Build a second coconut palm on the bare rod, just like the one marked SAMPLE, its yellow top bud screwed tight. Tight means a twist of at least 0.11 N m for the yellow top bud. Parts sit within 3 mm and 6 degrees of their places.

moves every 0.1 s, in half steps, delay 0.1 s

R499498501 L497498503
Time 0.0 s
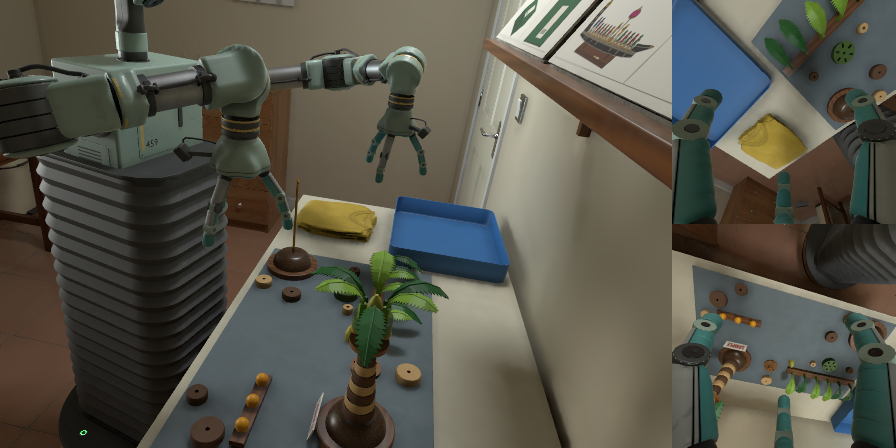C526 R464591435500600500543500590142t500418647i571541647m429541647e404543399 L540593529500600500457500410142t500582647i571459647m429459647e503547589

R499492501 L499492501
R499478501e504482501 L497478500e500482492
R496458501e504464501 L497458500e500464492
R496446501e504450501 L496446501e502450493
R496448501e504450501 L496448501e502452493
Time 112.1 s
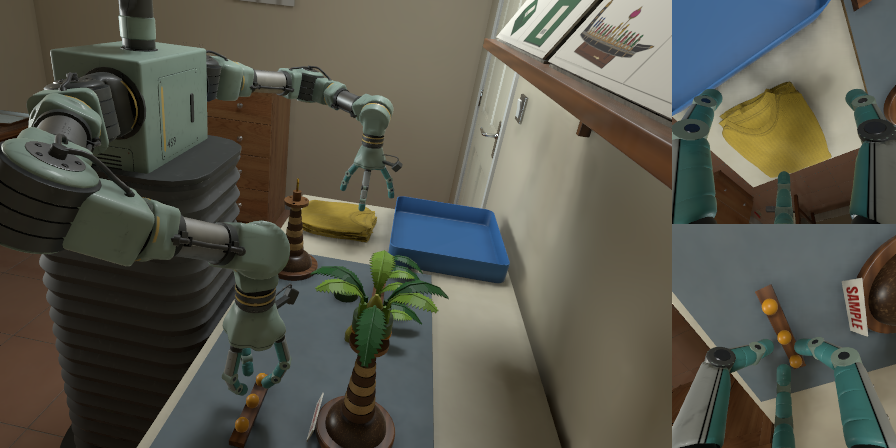C526 R476643397500600500544500410029t500478647i520511647m480511647e427551359 L532628567500600500482500402142t500582647i571459647m429459647e481563617

hold
hold
hold
R500498503
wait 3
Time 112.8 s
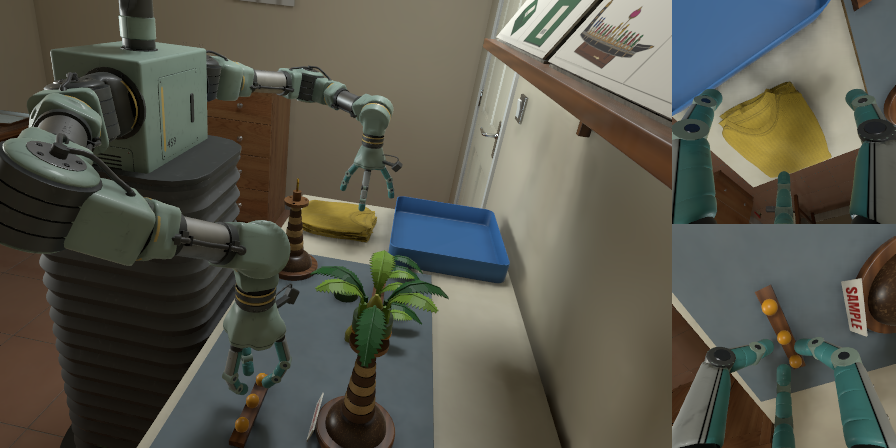C526 R476643397500600499544500410029t500478647i520511647m480511647e427551359 L532628567500600500482500402142t500582647i571459647m429459647e481563617

R499512501501502499500
R500528503
R500542503
R500544503
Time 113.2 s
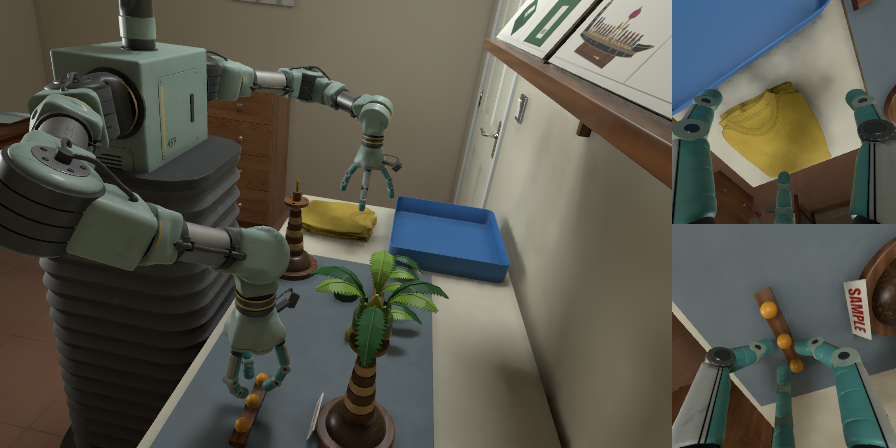C526 R477646398500600500544500410029t500478647i520511647m480511647e427552359 L532628567500600500482500402142t500582647i571459647m429459647e481563617

R499536501
R499524501t500505500i496498500m504498500
R497514500m505497500
Rt500506500i495497500m505497500
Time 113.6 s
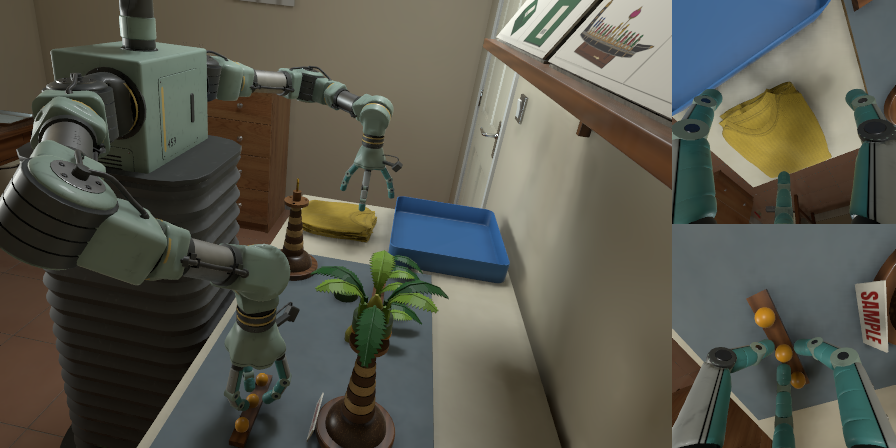C526 R477652398500600500544500410025t500480647i518511647m482510647e430556360 L532628567500600500482500402142t500582647i571459647m429459647e481563617

Rt500505500i495497500m505497500
Rt500502499i498499499m503499499
Rt500504497i494497496m507496496
Rt500506497i493496496m509495495
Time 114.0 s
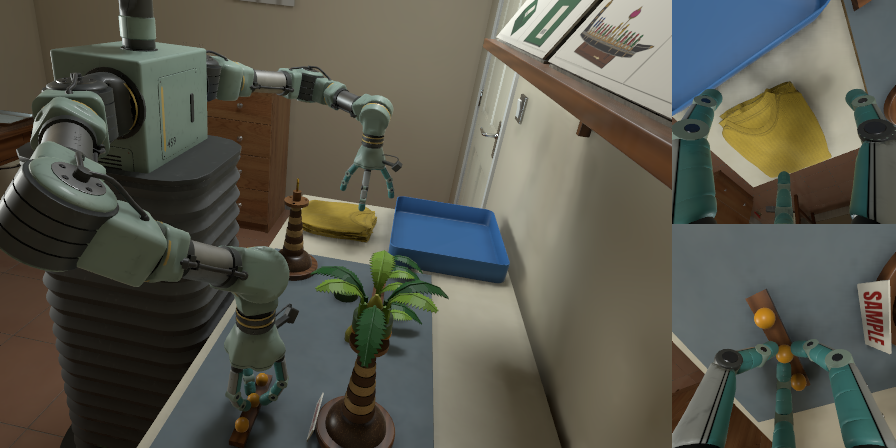C526 R477653398500600500544500410018t500484647i515509647m485509647e430557360 L532628567500600500482500402142t500582647i571459647m429459647e481563617

Rm508496495
Rt500505498m507496496
hold
hold
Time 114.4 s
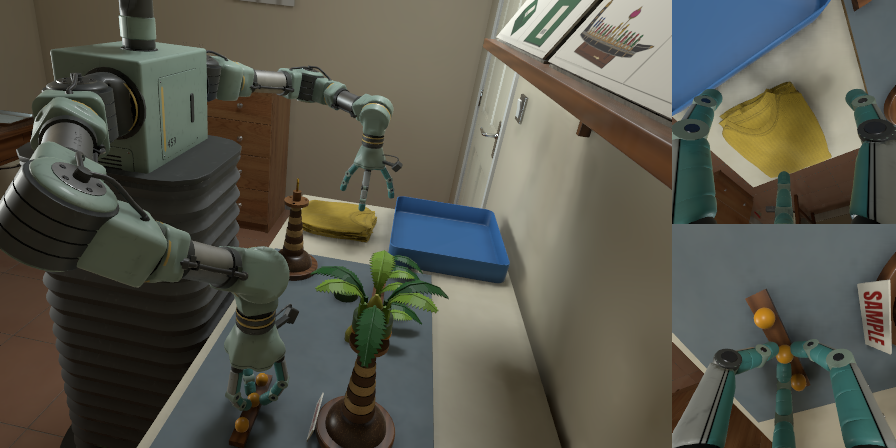C526 R477653398500600500544500410017t500485646i515509646m486508646e430557360 L532628567500600500482500402142t500582647i571459647m429459647e481563617

R497478503
R498456507
R501438527500496500500
R505432551500494500500
R507426582500492500500
